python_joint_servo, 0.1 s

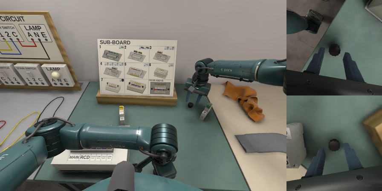R joints 90 40 -116 64 -78 66 -124, 564 -332 47, 0 0 -100, 56 83 0, 40. L joints 59 1 -91 107 -120 97 26, 258 -79 46, 0 0 -100, 98 20 0, 41. Torso joints 457. Base. Head -7 43. Camera 112 -10 540, 73 -9 -68, -13 -99 0
right.servo_j([1.563, 0.698, -2.024, 1.116, -1.368, 1.157, -2.168])
right.gripper.move(0.040)
left.servo_j([1.038, 0.018, -1.584, 1.876, -2.089, 1.701, 0.453])
left.gripper.move(0.041)
torso.move(0.457)
base.move(0.000, 0.000, 0.000)
head.move(-0.126, 0.749)

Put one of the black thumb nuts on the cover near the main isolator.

right.servo_j([1.563, 0.698, -2.024, 1.116, -1.368, 1.157, -2.167])
left.servo_j([1.026, 0.025, -1.602, 1.861, -2.108, 1.678, 0.441])
head.move(-0.128, 0.749)
